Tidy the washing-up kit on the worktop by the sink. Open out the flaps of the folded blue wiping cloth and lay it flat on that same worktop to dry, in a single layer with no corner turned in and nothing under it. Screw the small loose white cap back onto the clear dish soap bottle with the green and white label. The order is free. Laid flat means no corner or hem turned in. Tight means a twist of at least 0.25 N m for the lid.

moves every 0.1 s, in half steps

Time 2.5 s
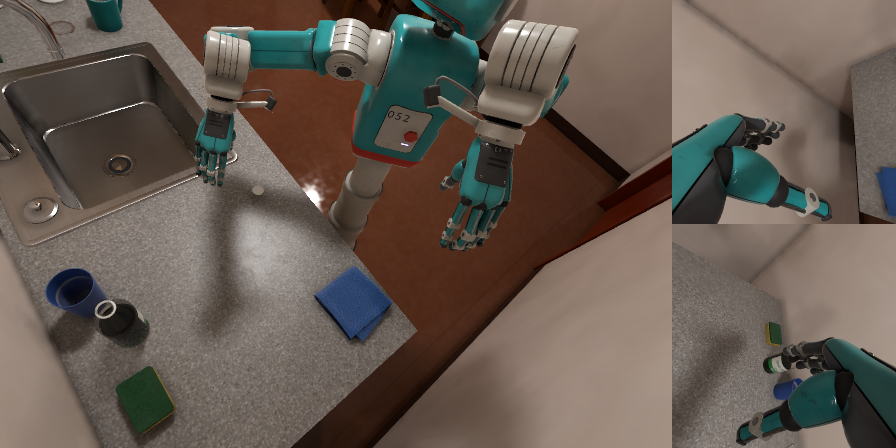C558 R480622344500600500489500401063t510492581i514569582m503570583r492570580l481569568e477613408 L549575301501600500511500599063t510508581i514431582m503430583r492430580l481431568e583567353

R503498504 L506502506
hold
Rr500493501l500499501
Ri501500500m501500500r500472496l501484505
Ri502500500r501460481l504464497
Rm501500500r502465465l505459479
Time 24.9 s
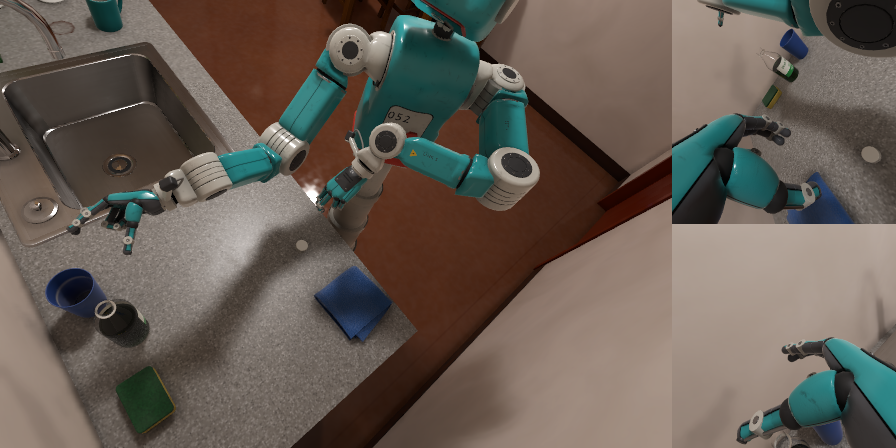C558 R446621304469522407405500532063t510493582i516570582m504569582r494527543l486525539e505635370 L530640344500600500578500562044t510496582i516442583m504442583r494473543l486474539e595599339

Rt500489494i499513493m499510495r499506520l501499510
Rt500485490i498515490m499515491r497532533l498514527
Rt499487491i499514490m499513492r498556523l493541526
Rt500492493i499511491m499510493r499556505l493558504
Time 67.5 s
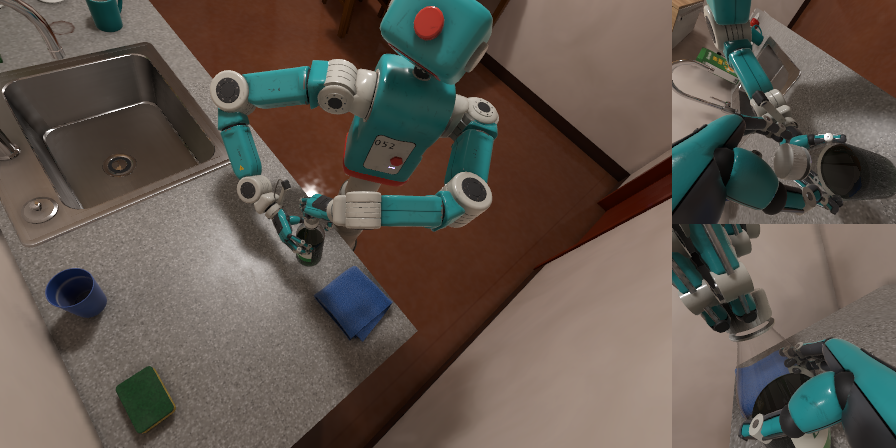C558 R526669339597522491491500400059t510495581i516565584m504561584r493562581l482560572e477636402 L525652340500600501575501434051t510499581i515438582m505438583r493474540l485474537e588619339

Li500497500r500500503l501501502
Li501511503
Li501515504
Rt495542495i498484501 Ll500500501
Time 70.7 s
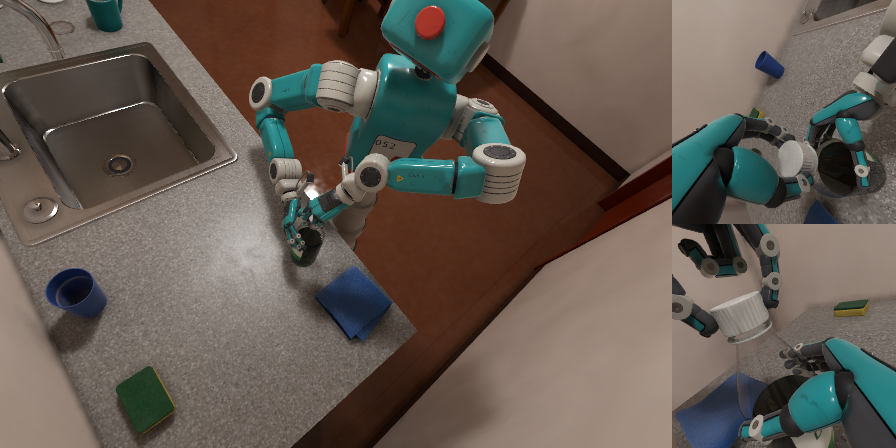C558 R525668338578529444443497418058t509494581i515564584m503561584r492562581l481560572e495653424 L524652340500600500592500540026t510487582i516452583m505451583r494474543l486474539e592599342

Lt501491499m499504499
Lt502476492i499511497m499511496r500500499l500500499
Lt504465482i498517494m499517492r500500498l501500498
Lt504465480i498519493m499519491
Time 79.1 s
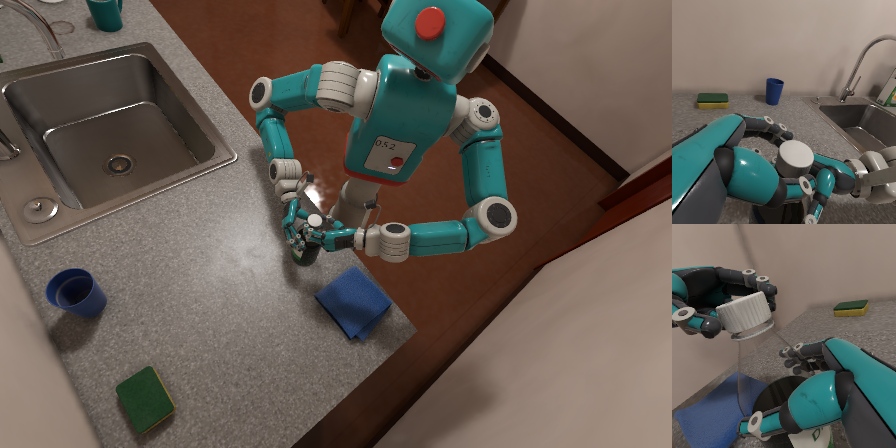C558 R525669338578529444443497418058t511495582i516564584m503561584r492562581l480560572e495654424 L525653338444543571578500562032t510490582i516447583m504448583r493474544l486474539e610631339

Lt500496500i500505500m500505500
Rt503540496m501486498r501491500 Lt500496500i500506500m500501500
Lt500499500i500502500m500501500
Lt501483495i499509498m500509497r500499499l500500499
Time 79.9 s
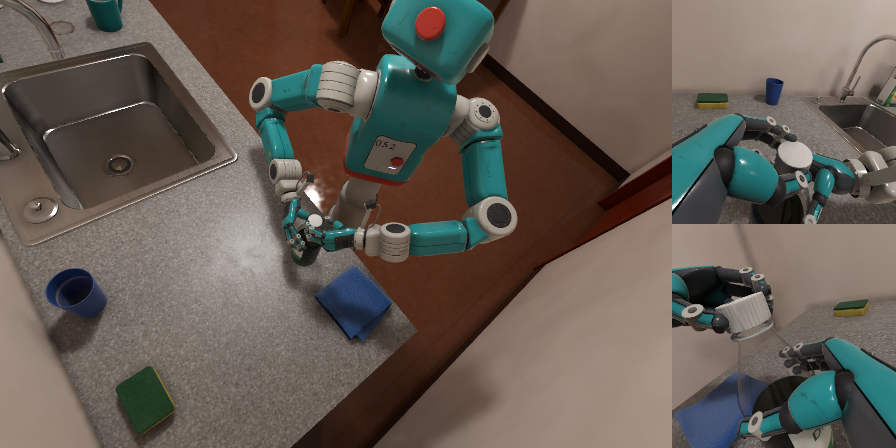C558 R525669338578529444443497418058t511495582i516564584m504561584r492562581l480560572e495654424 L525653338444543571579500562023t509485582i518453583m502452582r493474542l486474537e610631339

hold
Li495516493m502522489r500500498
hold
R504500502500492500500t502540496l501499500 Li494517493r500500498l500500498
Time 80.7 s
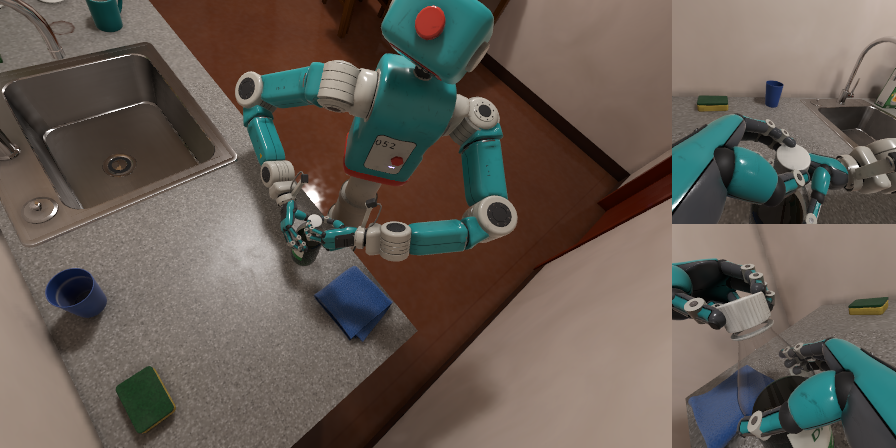C558 R524669339584529454453497412058t512495582i515564584m504562584r492562581l481559572e488648419 L524652338443543570578501562021t508484582i514455582m501452582r493474538l486474534e610631339

R504500500500480500500
R504500502
hold
hold
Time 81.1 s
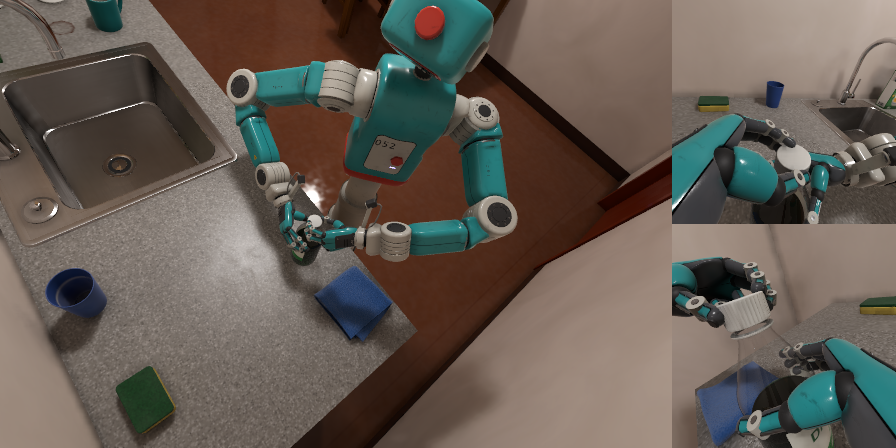C558 R524669338587529461460497409058t512495582i516564584m504562584r492562581l481559572e484644416 L524652338443543570578502562021t508485582i514455582m501452582r493474538l486474534e610631339

R504498502501488498500
R504498500501480498500t499540496m501485498l499500500
R503498499500476500500
R504498502500478500500
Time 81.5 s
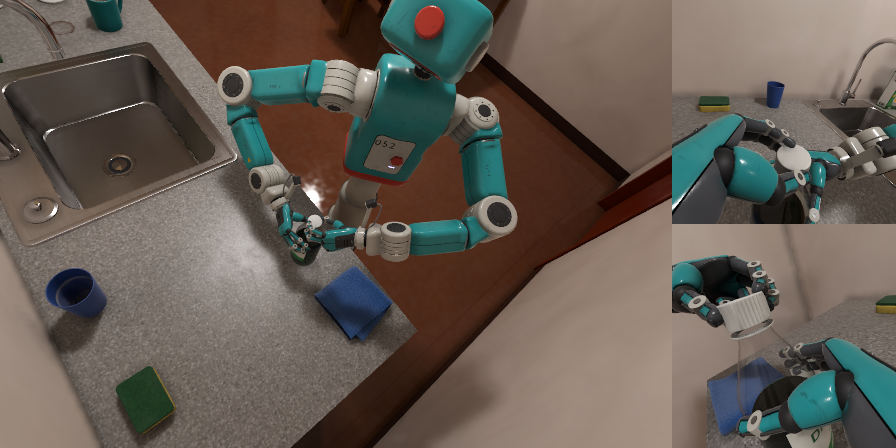C558 R525669338591529472471497404058t512495582i515564584m504561584r492562581l481559572e480639410 L524652338443543570578502563021t509485582i514456582m501453582r493474538l486474534e610631339

R504498502500486500500
hold
R504498502501496498500
hold
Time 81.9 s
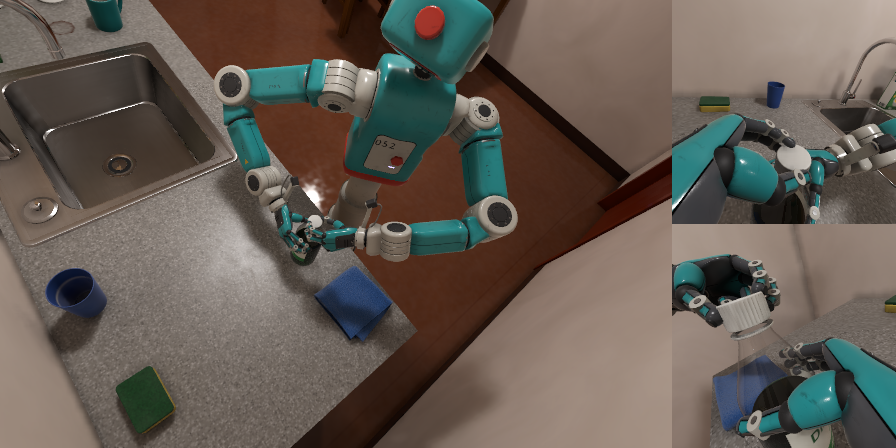C558 R525669338592529475475497403058t512495582i515564584m504561584r492562581l480559572e478637408 L525652338442543570578502563021t509485582i514455582m501453582r493474538l486474534e610631339

Rt498540496l501499500
Lt504469485i500513496m502518493r500499500l500499500
Lt501488497i500505499m501506498l500499500
R504498505 Lt500501500i500499500m500499500r500501500l500501500
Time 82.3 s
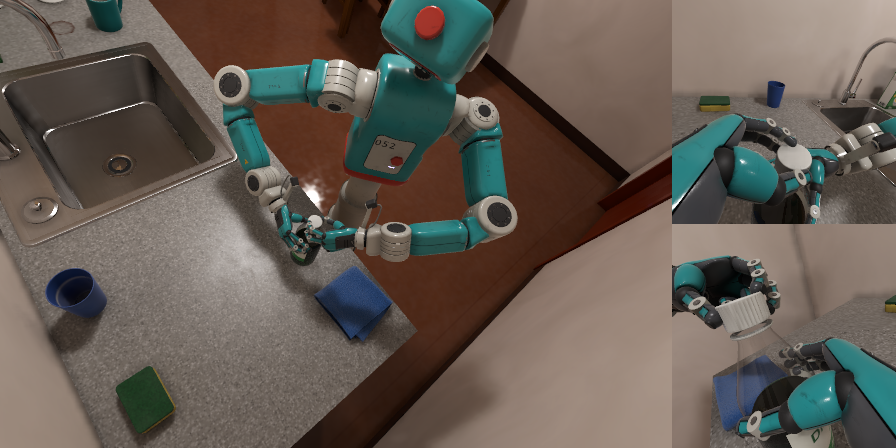C558 R525669338592529475475497403058t512495582i515564584m504561584r492561581l481559572e478637407 L525652338443543570578502563021t510485582i516456582m500453582r493473538l486473534e610631339

Lt499503499i499496500m501497500r500501500l500501500
Lt499504499i499494500m500495500
Lt500514499i499484501m501486500r500500502l500500502
Lt501512500i498481501m502487501
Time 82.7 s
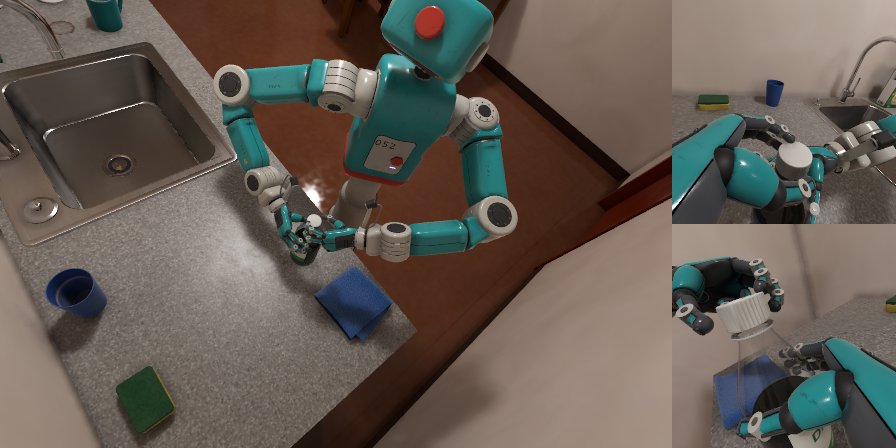C558 R524669338593529476475497403058t511495582i515564584m504561584r492561581l481559572e478636407 L525652338444543571578501562039t509494582i516448582m501443582r494474539l486474535e610631339

Lt501507500i497479500m503494501r500499504l501500504
Li499495499m502501500
Lt500499500i501504500
Rt498540496i498485501m501486498l499499500 L504496502i501507501m501502500r500500501l500500501
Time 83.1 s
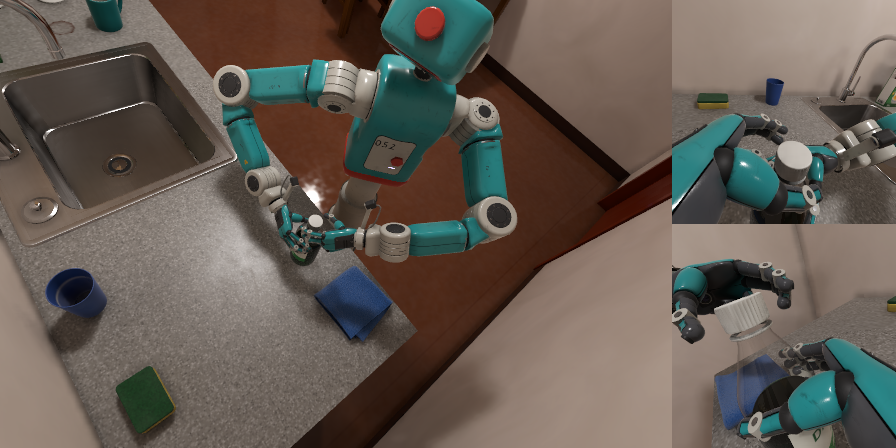C558 R525669338593529476476497403058t511495582i516564584m504561584r492562581l481559572e478636407 L525653338444543571578500562049t510498582i515438582m503441582r494473542l486474538e610631339

L515486490r500500501l500500501
L525474475r500500501
L531468469t500499500
R502498501 L531470469499498497500
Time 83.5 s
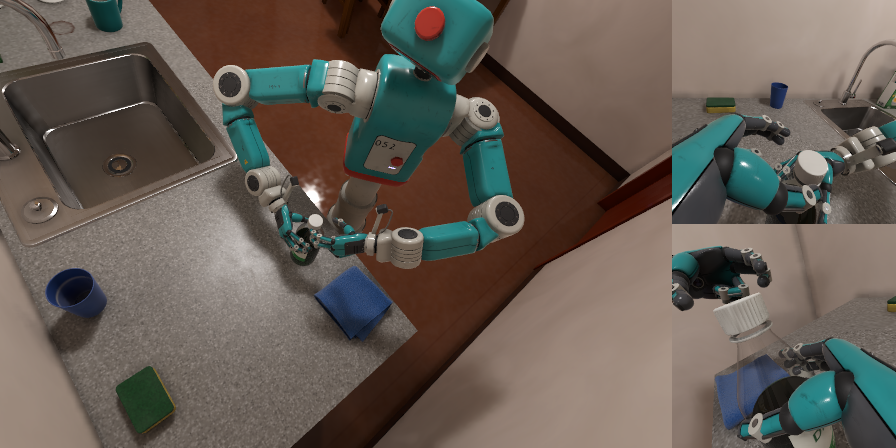C558 R525669338593529476476497403058t510494582i516563584m504561584r492561581l481559572e478636407 L529648333444543571578500562047t510498582i515441583m504441583r494473543l486474539e612630339

R487486495500506500500 L530486473499488488500
R473474487500514500500 L531500480500478479500
R459476480500524500500 L531508485499474477500
R445486475497534501500 L530510487500474475500
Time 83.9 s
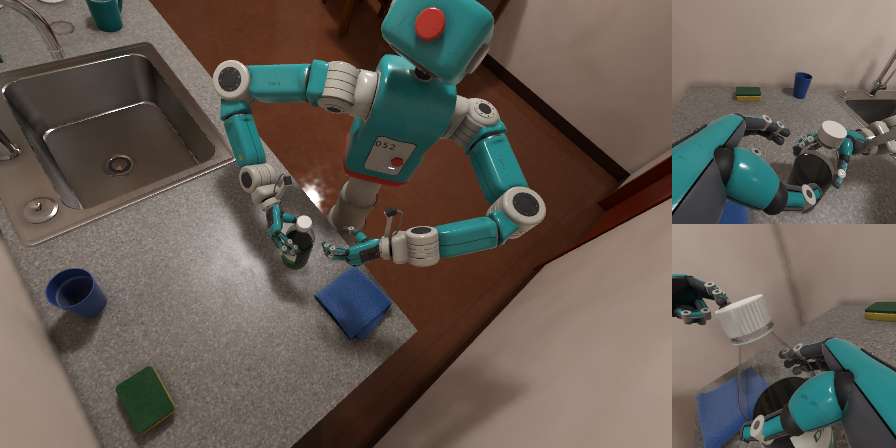C558 R517665334589529464463498407058t508494581i515563584m504561584r492562581l480559572e478635409 L535648327441552562567490573046t510497582i515441583m504441583r494473543l486474539e617621338

R439492474497538501500t503541496r501492500 L530510487500474475500
R437496473499538502500 L531508485498474474500
R437496470500538500500 L531508485498474474500e486424509
R439496469498538499500 L529510484500474475500e475424512
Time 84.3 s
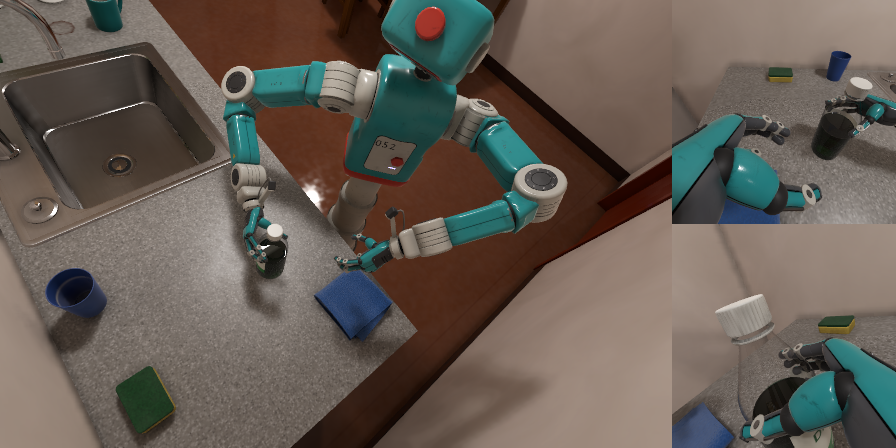C558 R503665327575529441439497421058t508494581i515563584m504561584r492562581l480559572e481641413 L541651323441563550549479585046t510497582i515441583m504441583r494473543l486474539e617606340

R439496469497538501500t504541496m500487498r500492500 L529510484500474475500
R439498469499538502500 L528512486498474474500
R439498469499538502500 L528512486498474474500
R442496469499538502500 L527512487500474475500
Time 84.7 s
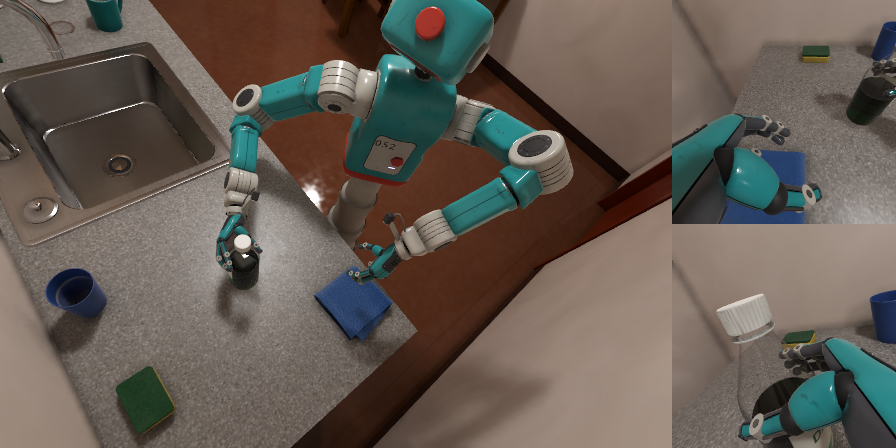C558 R489665320556529422420495440057t509495582i515563584m503561584r492561581l480559572e487651411 L547653319445574538527473592046t510497582i515441583m504441583r494473543l486474539e609591344

R447496471500536500500 L525512491501476478500e469478511
R453496474498532499500 L521512491500478479500e485494503
R455496474497530501500 L520512488497478480500e487500500
R450496471499534502500 L520516488498476478500e480502498
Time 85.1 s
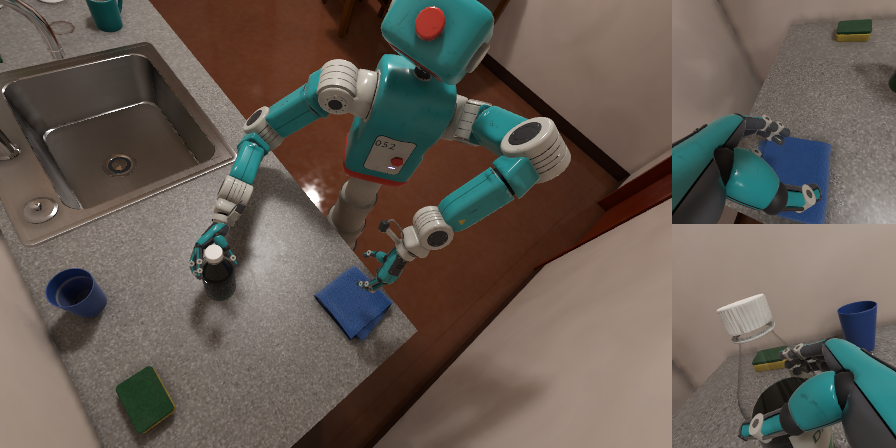C558 R477665313536528411408495461057t510495582i515563584m503561584r491561581l480559572e494660404 L551656316452583529507471595046t510497582i515441583m504441583r494473543l486474539e604587346

R442496469499538502500t504541496 L523522487499474477500t500502501i500499500m500498500e481506497
R440496468499538502500 L525528487500474475500e479514493
R440496468499538502500 L525530487498474474500t500503500i500498500m500497500e481520490
R440496468497538501500 L525534487498474474500e481528485
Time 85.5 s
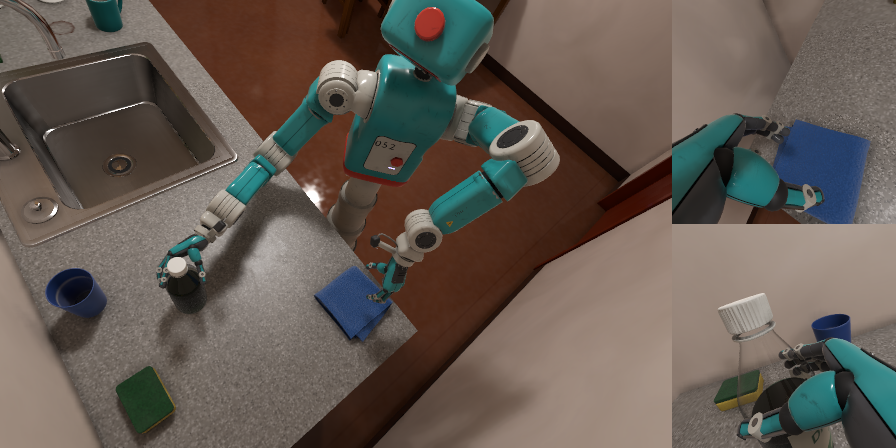C558 R465665306514528405401494484057t511495582i515563584m503561584r491561581l480559572e502664390 L555662312462590521487472595050t510499582i515440583m504439583r494473543l486474539e600589345

R440496468497538501500 L523536487500474475500t500502500i500497500m500497500e480534482
R440496468499540502500 L520540488500472475500m500498500e477540483
R443496471499538502500 L520540488500472475500t500502500i500497500m500497500e480546482
R449502477500530500500 L519540490498474474500e477550483
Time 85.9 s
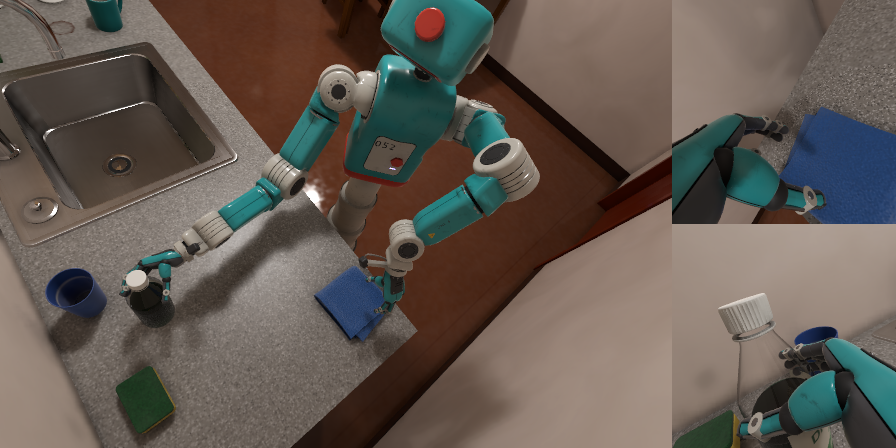C558 R449665298484526405401494515057t511495582i515563584m503561584r491561581l480559572e508660372 L560671308478596514460478589056t510502582i515436583m504436583r494473543l486474539e596596342

R465508481500520500500 L519540490498474474500t500503500i500498500m500498500e475552487
R481516490 L516540491499476477500e474556488
R494516494500500500500 L515534492500478479500m500499500e481554490
R503504499 L511518497499486488500
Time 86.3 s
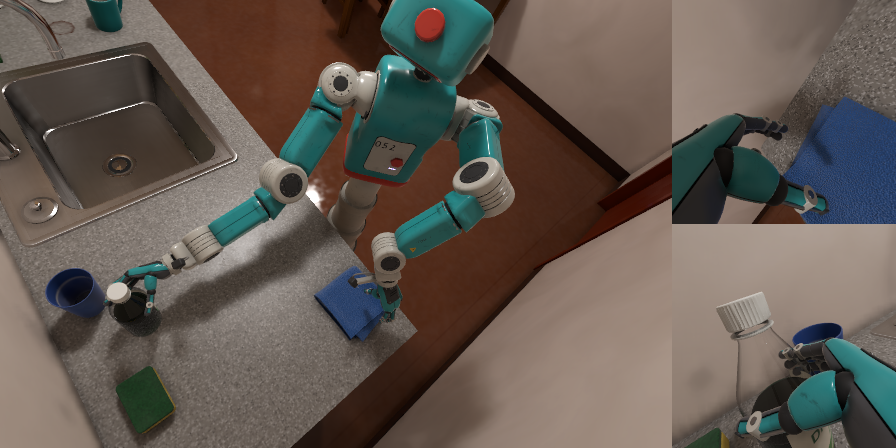C558 R444669295479526406402494520058t512495582i515563584m503561584r492561581l480559572e507648360 L563679305492599511443486581060t509504582i515434583m504434583r494473543l486474539e591606340

Rt500541496
R504496509500500500500
hold
hold
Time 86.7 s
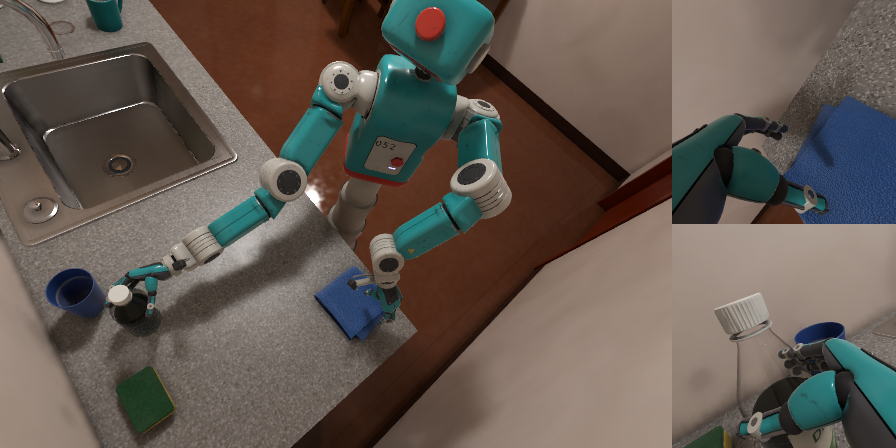C558 R445669294479527406402493520057t511495582i515563584m503561584r492561581l480559572e506646359 L563679305492599511442486580060t510504582i515434583m504434583r494473543l486474539e591608340

hold
Li499499500m500505500
Lt500501500i497498500m499521494
Rt500540496r501492500 Lt501503499i496497499m499534479
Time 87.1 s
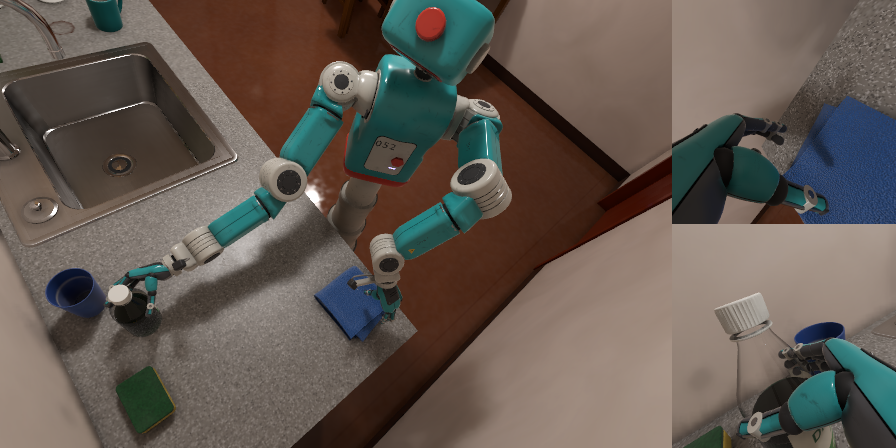C558 R445669294479527406402493520057t511495582i515563584m503561584r492561581l480559572e506646359 L563679305492599511442486581055t510505582i513433583m504448580r494473543l486474539e591608340

Li496497499m500530469
Lt500503499m501516473
hold
Lt500501500m500501495
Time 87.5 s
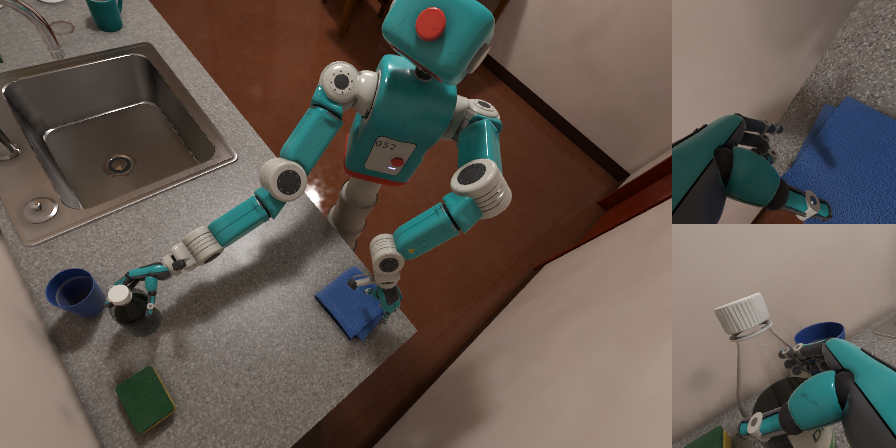C558 R445669294479527406402494520057t511495582i515563584m503561584r492561581l480559572e506646359 L563679305492599511442486581048t510508581i510430582m504471550r494473543l486474539e591608340

hold
Rt499537498i498488501r501493500 L505502503t500496501i500503501
Rt498530500i498492501m501489499r501494500 L508510502500498500500t500490502i500507502m500500499
Rt497525501i498494501m501491499 L511518501500494500500t500493501i500505501
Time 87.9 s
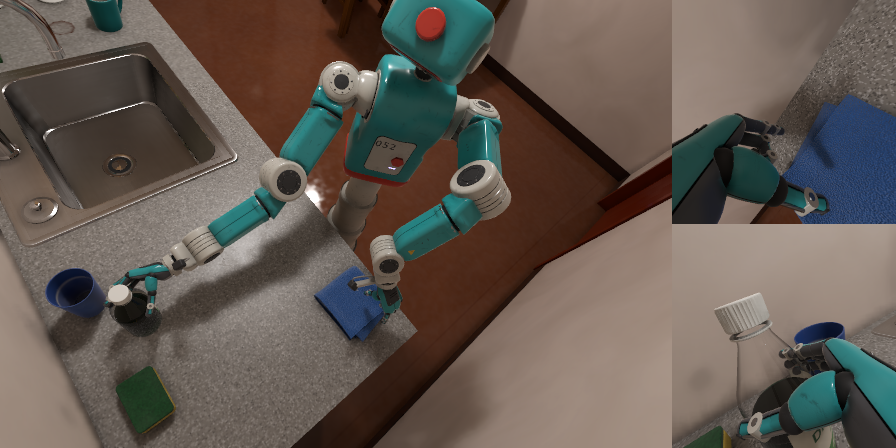C558 R445669295479527406402494520058t511494582i515564584m503561584r492561581l480559572e506646359 L564681305492599511441486580040t510503582i510435583m504471549r494473543l486474539e591608339

Rt497522502i499496501m501492499r501495500 L513520500500492500500i500504500e507528495
R505498507t498514502i499498501m501495500r500497500 L513522500500494500500t500497499i500503499e511528492
R505498507t499504501i500499500m500498500r500499500 L513522500500494500500t500497500i500504500e507530495
Rt500499500i500501500m500501500r500501500l500501500 L511524501t500499500i500502500e504532497
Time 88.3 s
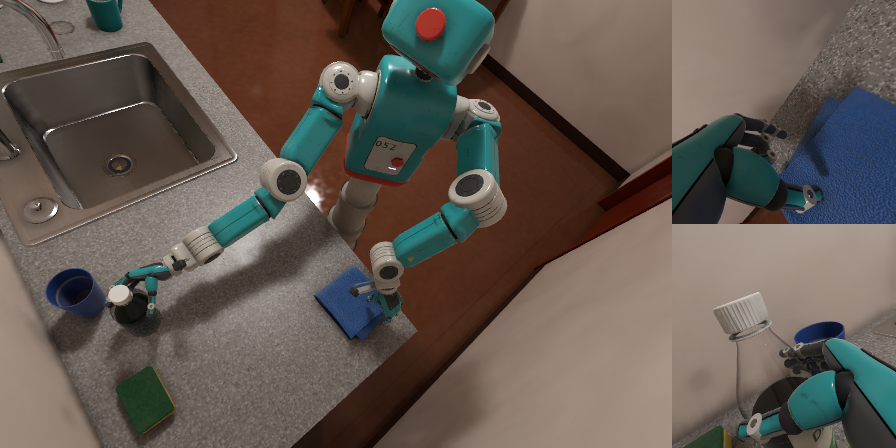C558 R445669294479527406402494520060t511493581i515565584m504562584r492562581l481559572e506646359 L566685304491599511438486577033t510498582i510439583m504471549r494473543l486474539e592613338

Rt500497499i500503499m500503500r500503500l499503499 L506530501t500491500i500510500r500500499e504538497
Rt499496498i499507497m500509499r500508499l499508497 L504530502t500496500i500505500r499500500e503540499
Rt498491494i499516491m500517494r500514496l500515491 L503518504t500489500i500511500m500500499r500500499l500500499
Rt498490494i498518489m499514494 Lt500504500i500496500m500500501r500500501l500500501
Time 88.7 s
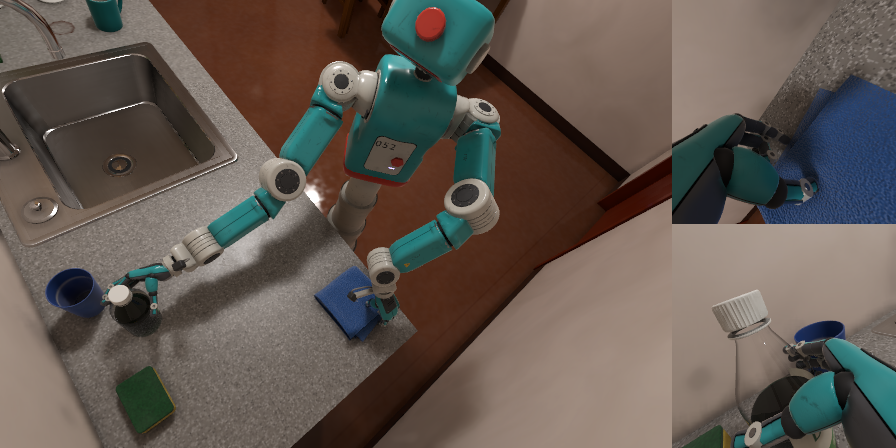C558 R445669294479527406402494520063t511485578i515573580m503574581r492573579l481569568e506646359 L566691304491599511437486577021t510491583i510448583m504471548r493473543l486474539e593619338

R504494509t498494496i499512492r499509495l502508494 Lm500500501
Rt499500500i499503498l501504497 Lt500497500i500506500l500500501
Ri500497501 Lt500498500i500504500
Rl500503498 L504498502500498500500
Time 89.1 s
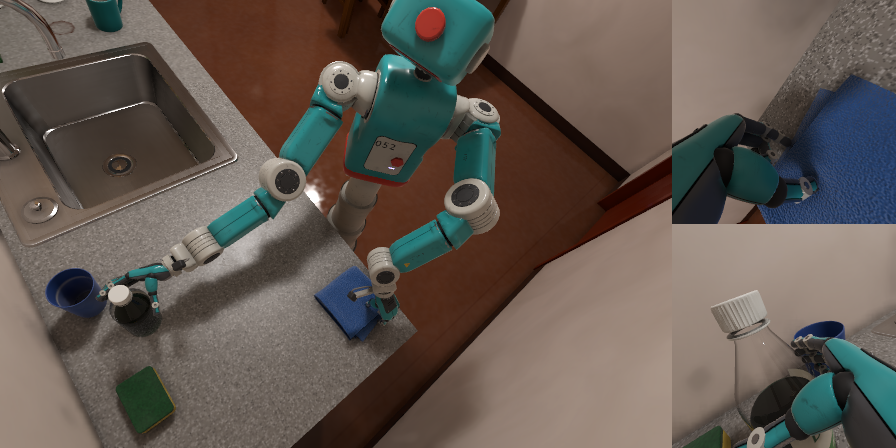C558 R444669294479526406402494520063t510483577i514580577m503579578r491579575l482574564e506646359 L567691304491599511437486577022t510492583i510450583m504471549r493473544l486474540e593619338

Rr500501500l499503497 Lt500496499i500507499
L503500504i500506500
hold
Lt500495500i500505500
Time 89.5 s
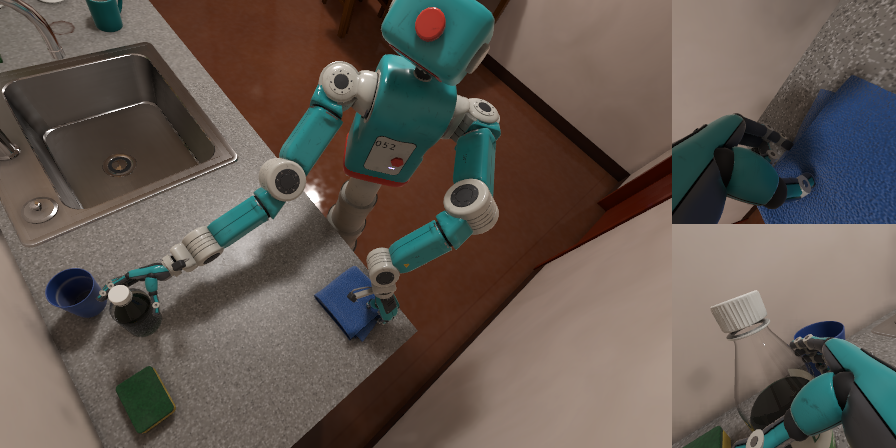C558 R444669294479526406402494520063t510483577i514579577m503579578r491579575l482575563e506646359 L567691304491599511437486576016t510489582i510455583m504471549r493473544l486474540e593620338

Li500506500
Lt500496500i500506500
Lt500495500i500506500
Lt500495500i501507500
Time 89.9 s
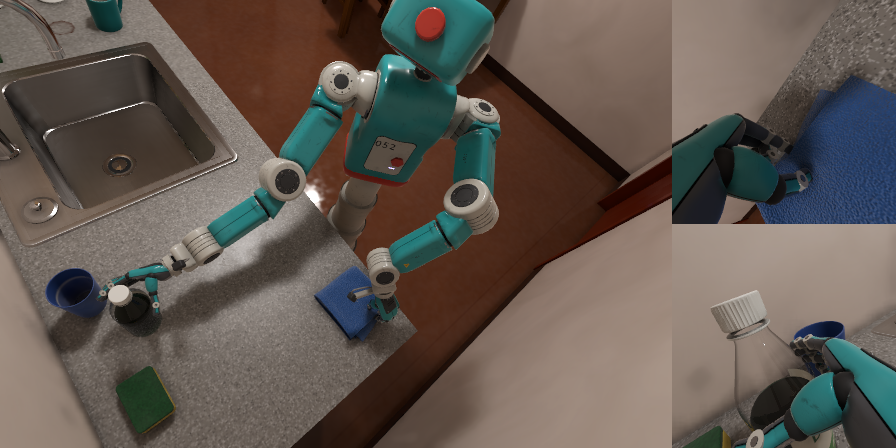C558 R444669294479526406402494520063t510483577i514579577m503579578r491579575l482575563e506646359 L567691304491599511437486576009t510485582i510460583m504471549r493473544l486474540e593620338

Lt500495500i501507499
Lt500495500i501507499
Lt500494500i501506498
Lt500494500
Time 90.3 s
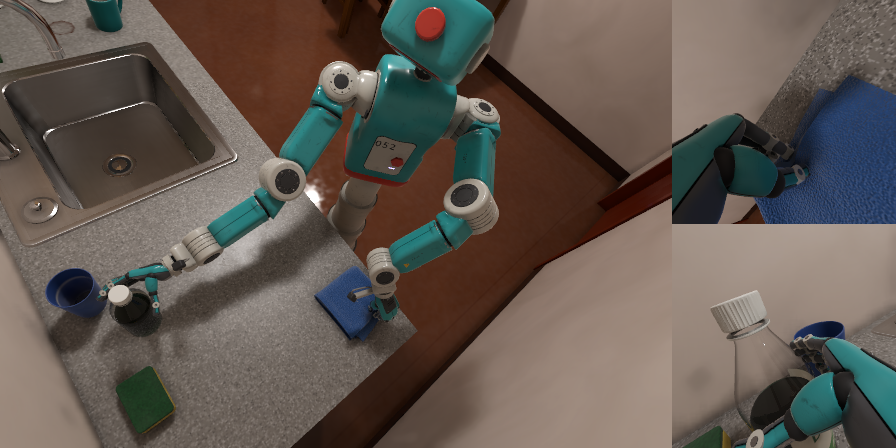C558 R444669294479526406402494520063t510483577i514579577m503579578r491579575l482575563e506646359 L567691304491599511437486576001t510481583i512469582m504471549r493473544l486474540e593620338

Lt500493500i501503499
Lt500491499i500502499
Lt500491499
Lt500487496i501510496m500500499r500500499l500500499
Lt502481492i503516491m500500498r500500498l500500498
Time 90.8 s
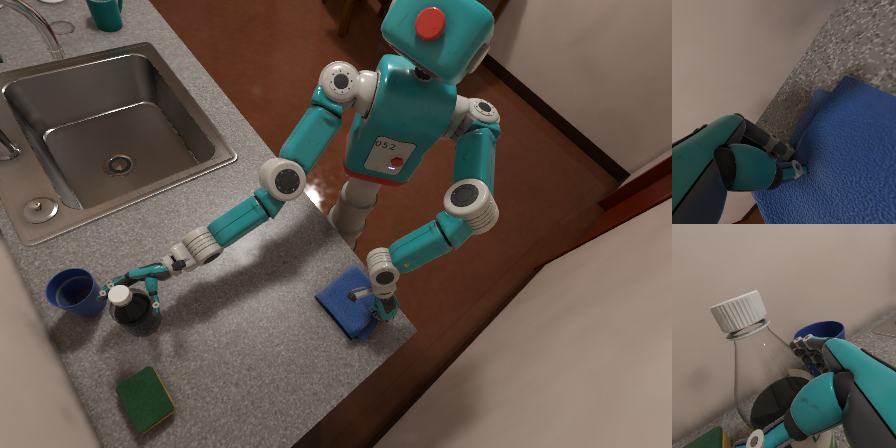C558 R444669294479526406402494520063t510483577i514579577m503579578r491579575l482575563e506646359 L567691304491599511437486576000t510479584i512469582m504471549r493473543l486474539e593620338

R499496515500502500500 L504496505t502476489i504520488l501500498
R489494533502504501500 L503492506m500500498r500500498
R503488531 L502488505t502477490m500500498r500500498l501500498
R521484525497500501500e506552544 L501484507m500500498
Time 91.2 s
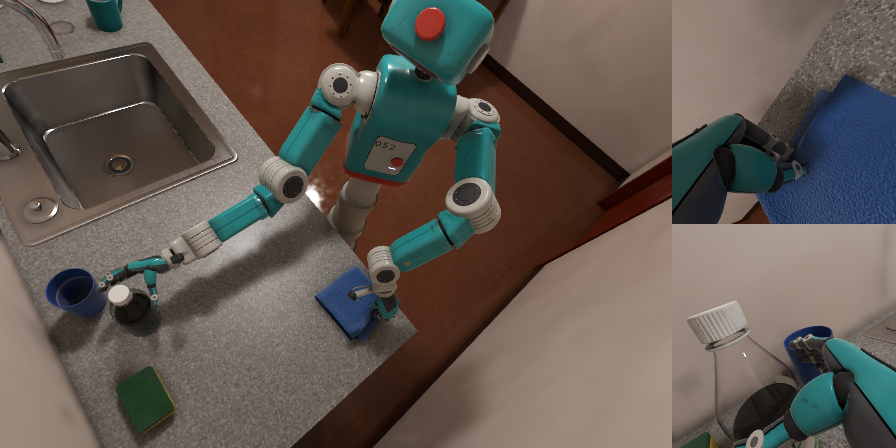C558 R444668298477527407403493522063t510483577i514579577m503579578r491579575l482575563e507651363 L566689305491599511437486576000t510478583i512469582m504471546r494474541l486474537e593619338

R522486523497498501500e496542546 L501484507m500500498r500500498e507500499
R517488527e494530540 L500484504m500500498l500500498e508502498
R513490527500498500500e497522530 L502484505m500500498r500500498e505500498
R511488538 L501478507m500500498e507492499
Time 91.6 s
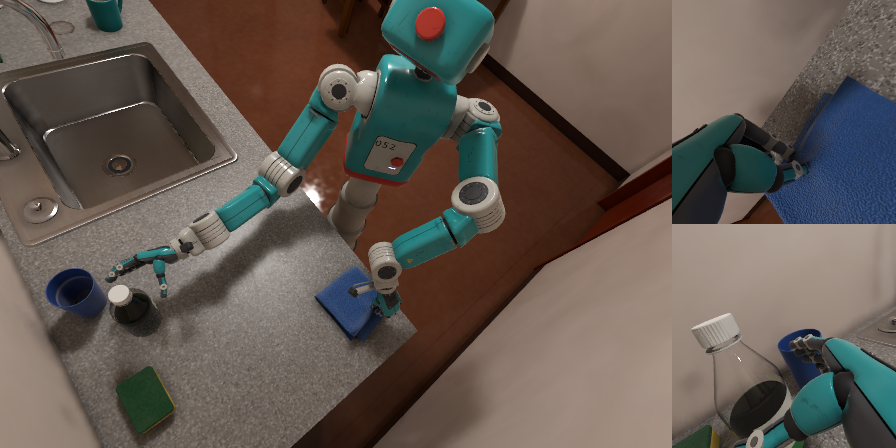C558 R446667303478526406402494521063t510483577i514579577m503579578r491579575l482575563e506659372 L566686305491599511437486576000t510478583i512469582m504471544r494474539l486474535e595617338

R516482559 L497466510m500500498l500499499e510488499
R518480564 L497462510r500499499e513490498
R512486541 L501476507
L503492504m500499499
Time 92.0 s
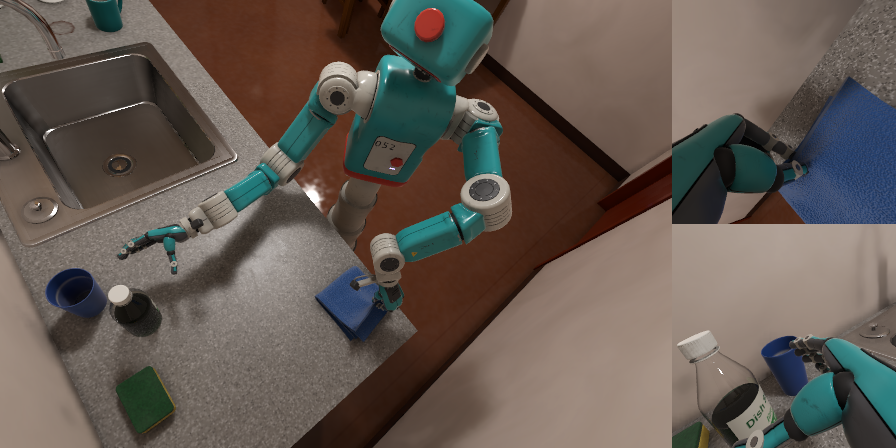C558 R449664313478526406402494521063t510483577i514579577m503579578r491579575l482575563e506665384 L565680307491599511437486576000t510478583i512469582m504471542r494473538l486473534e598615337

Lr500499499
hold
hold
Ll500499500
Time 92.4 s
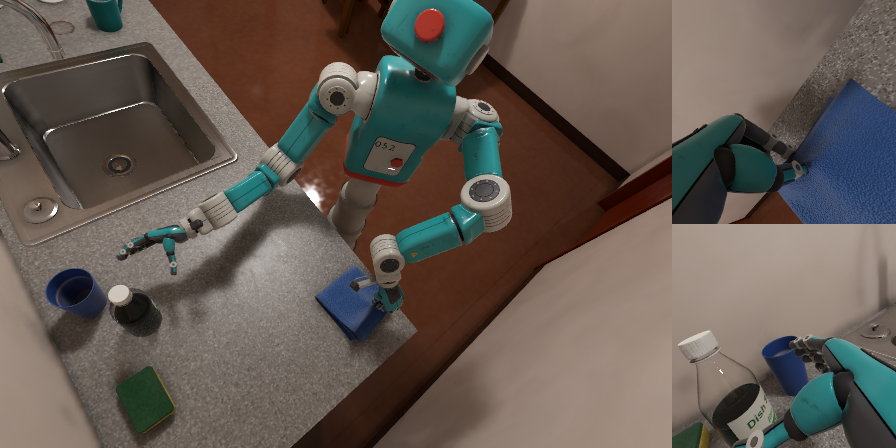C558 R449664313478526406402493521063t510483577i514579577m503579578r491579575l482575563e506665384 L565680306491599511437486576000t510478583i512469582m504470542r494472537l486473534e597615337

R502496505 L502498505
hold
R503496504
hold
hold
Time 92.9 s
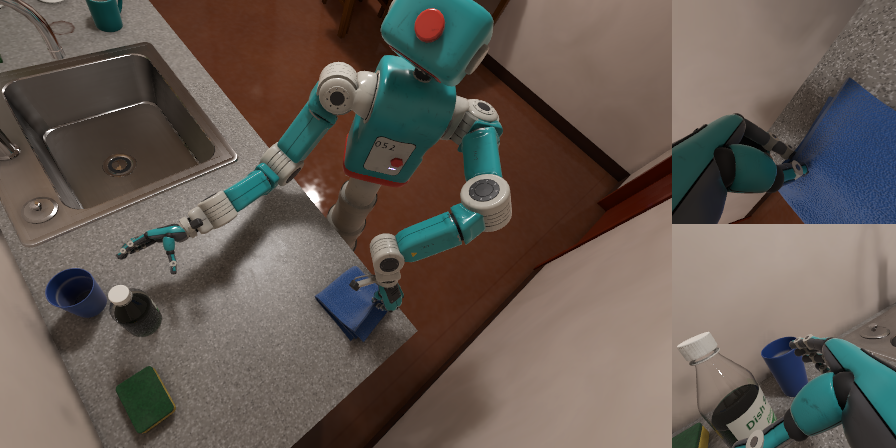C558 R449664313478526406402493521063t510483577i514579577m503579578r491579575l482575563e506665384 L565680307491599511437486576000t510478583i512469582m504470542r494472537l486472534e597615337

R514494512512492502500 L493474517501504503500e508494498
R525490521525486504500e488492518 L481452531502508505500e517488498
R531490526531482505500e468492542 L475444539501508507500e516486500
R532492524533482506500e456488544 L475446539502508508500
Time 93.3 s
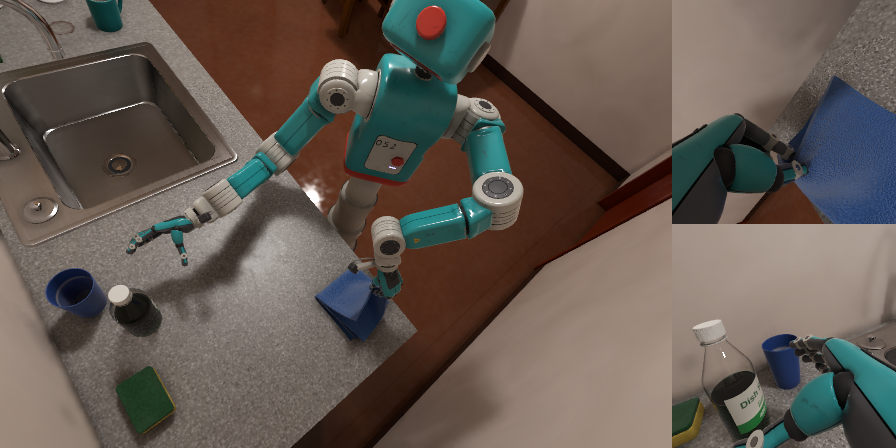C558 R454663317486542410401488509063t510483577i514579577m503579578r491579575l482575563e503664391 L561671312488599512441483579000t510478583i512469582m504470542r494472537l486472534e600612337

R532494522533482506500 L469452540502508508500
R532492520533482506500 L466460543502508508500
R534494521533482506500 L464468549503508506500
R537498520533482506500t500501501i500499501m500499501r500499501l500501499 L463474552503508506500
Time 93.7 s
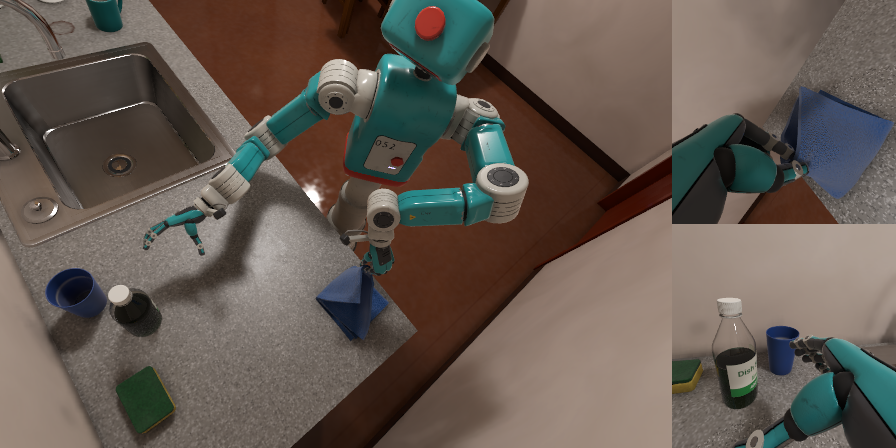C558 R460663321495562422402483493063t510483577i514579577m503579578r491579575l482575563e496661399 L553663322484598515447479582000t510479583i512469582m504470542r494472537l486472534e599607338

R537500520532482508500 L462482554502508508500
R536502517532482508500t500503501i500497501m500497501r500497502l500499501 L460492553502508508500
R534502516533482506500t500505502i500495502 L460504553502508508500
R534504514531482505500t500503501m500496502r500496502l499498502 L460512553502508508500
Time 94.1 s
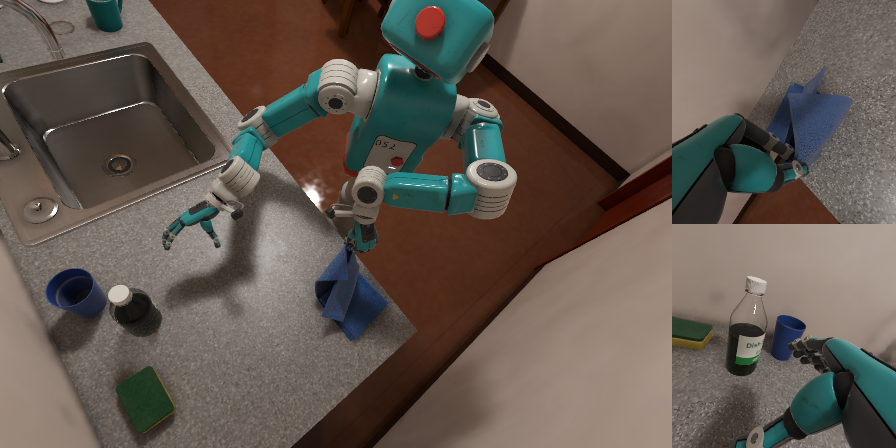C558 R467664324500579439405482476063t510487578i514575579m503576579r492577577l482574564e491657402 L543663333479596518453475585000t510479583i512469582m504470542r494472537l486472534e593607339

R534506514531482505500t500502501m500499500e477476497 L463520552503508506500e467536503
R535508512533482506500t500507503i500496502m500498501r500496502l500497502 L463528551503508506500e468554501
R537510511533482506500t500502502i500498502m500497502 L466536545502508508500e473566504
R537510511530482507500i500497502m500496503r500496502l500497502 L471542541502508508500e478568506
